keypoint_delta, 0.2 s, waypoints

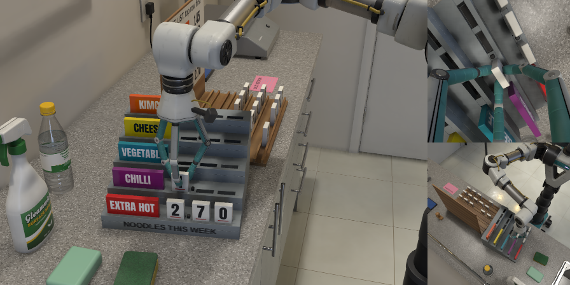R -70 634 965, -1 100 -1, -93 -1 -38, 16, tips 0 -15 200, 12 7 200, -13 8 199. Base. Camera 728, 0 49 87, 100 0 0

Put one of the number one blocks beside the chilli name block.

R500501500512500505489500495t500489500i511506500m489506500 B500500500
